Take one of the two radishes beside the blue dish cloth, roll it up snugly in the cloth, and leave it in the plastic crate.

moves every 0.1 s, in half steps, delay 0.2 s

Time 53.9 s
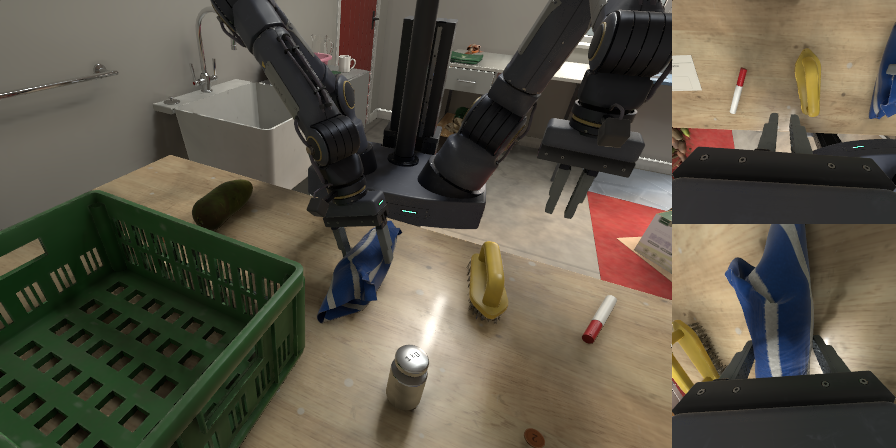C534 R521614386533593483418537544073e459513444 L589574370501600500412501548015e614490441

R499482503500502500490e491498509
R498450501500504500490
R500422500499510498500
R502408504499514498500 L500498504
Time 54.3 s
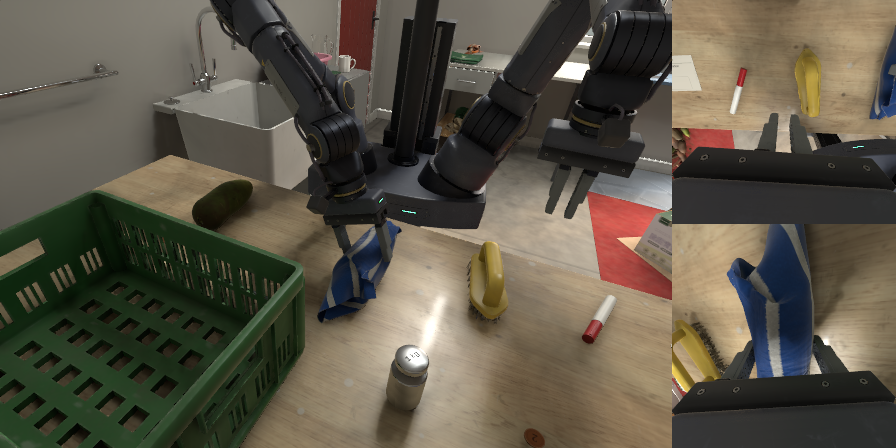C534 R521611386532593483419537545072e459513444 L589574370501600500412501548015e614490441

R503406505498520501500
R502406504498530501500
R503408505499534498500
R501410506499536498500
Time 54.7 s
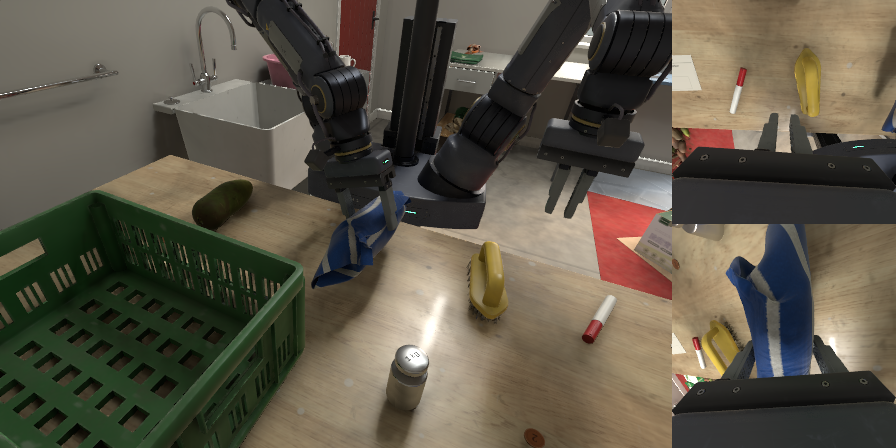C534 R521592387530593478425537555072e461505454 L589574371501600500412501548015e614490441

R498412505498536501500
R494418501498536501500
R483428493499536498500
R468432487499536498500
